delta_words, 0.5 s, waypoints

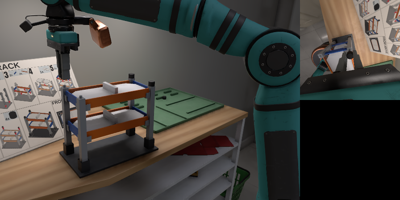R -238 182 725, 0 100 0, -61 0 79, 19. Camera 446, 1 33 95, 100 -4 0

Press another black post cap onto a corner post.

R left 1 down 2 near 1 tipaway 0 close 19
